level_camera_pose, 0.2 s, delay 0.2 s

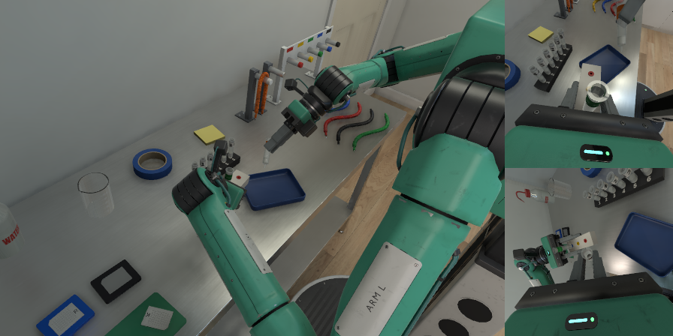R 104 547 694, -64 68 -36, 41 69 59, 14. L 14 619 616, 32 62 72, 89 7 -46, 40. Camera 742, 7 67 74, 99 -10 0
R526637423436568464541569559014 L504655404532562572589507454040

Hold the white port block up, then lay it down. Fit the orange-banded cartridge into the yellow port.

R524634421437568463519560578000 L505654406529563572590508457000
